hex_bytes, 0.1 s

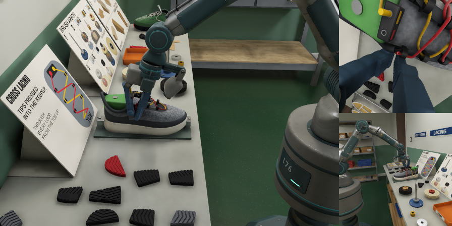R -90 561 859, -29 95 -11, 95 30 7, 5. Base. Camera 1502, 1 54 84, 100 -2 0

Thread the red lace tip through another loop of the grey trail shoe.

8008008007FA7FB801FFC800800800
